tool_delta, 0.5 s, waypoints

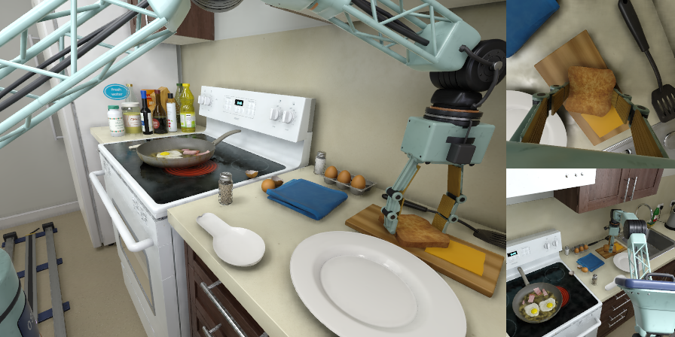R 392 305 486, 0 100 0, 100 0 1, 102. Base. Camera 1259, 2 35 94, 100 -4 0

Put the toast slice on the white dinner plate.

R531484501500500528499 B500500500
